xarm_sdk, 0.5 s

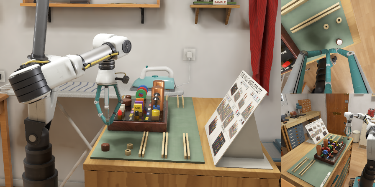R 377 -256 101, 2 1 -100, -82 -58 -2, 1, tips 0 -7 199, 6 4 200, -6 4 200. Base. Camera 610 -1575 527, -8 97 -23, 100 9 1
arm.set_servo_cartesian([376.6, -256.4, 101.4, -179.1, -0.3, -54.7])
arm.set_gripper_position(6)
arm.move_thumb(0.0, -6.7, 199.5)
arm.move_index(6.3, 3.8, 199.8)
arm.move_middle(-5.8, 3.7, 199.6)
base.move(0.0, 0.0, 0.0)

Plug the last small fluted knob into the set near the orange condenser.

arm.set_servo_cartesian([373.8, -313.0, 69.6, -179.7, -0.6, -58.5])
arm.set_gripper_position(1)
arm.move_thumb(0.0, -6.7, 198.8)
arm.move_index(5.7, 3.6, 199.7)
arm.move_middle(-5.8, 3.4, 198.7)
base.move(0.0, -0.1, 0.0)
